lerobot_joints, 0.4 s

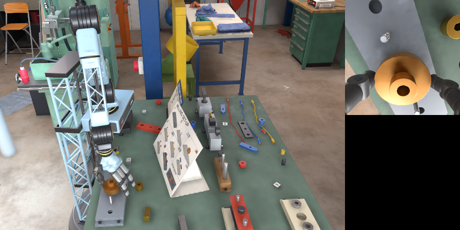R joints 72 23 2 134 0 21 -56, 219 -435 77, 2 -3 -100, 97 -24 3, 77, tips 0 -51 177, 30 95 177, 0 50 178, -30 95 176. Torso joints 558. Base. Camera 661 -1439 1103, -13 84 -53, 99 13 -2
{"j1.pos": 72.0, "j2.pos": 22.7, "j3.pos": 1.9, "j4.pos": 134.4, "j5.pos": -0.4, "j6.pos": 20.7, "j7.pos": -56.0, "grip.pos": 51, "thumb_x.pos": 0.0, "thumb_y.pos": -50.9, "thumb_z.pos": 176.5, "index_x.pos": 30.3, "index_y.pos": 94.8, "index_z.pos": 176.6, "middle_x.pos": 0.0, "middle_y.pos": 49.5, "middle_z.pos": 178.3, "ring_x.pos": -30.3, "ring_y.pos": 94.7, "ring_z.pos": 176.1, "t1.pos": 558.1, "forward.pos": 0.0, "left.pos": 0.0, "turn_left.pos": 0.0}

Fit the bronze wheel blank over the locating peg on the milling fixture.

{"j1.pos": 71.8, "j2.pos": 25.2, "j3.pos": 1.8, "j4.pos": 134.8, "j5.pos": -0.5, "j6.pos": 17.7, "j7.pos": -55.9, "grip.pos": 41, "thumb_x.pos": 0.0, "thumb_y.pos": -22.0, "thumb_z.pos": 169.9, "index_x.pos": 30.3, "index_y.pos": 94.4, "index_z.pos": 176.7, "middle_x.pos": 0.0, "middle_y.pos": 8.4, "middle_z.pos": 168.0, "ring_x.pos": -30.3, "ring_y.pos": 94.4, "ring_z.pos": 176.3, "t1.pos": 558.6, "forward.pos": -0.1, "left.pos": 0.0, "turn_left.pos": 0.0}
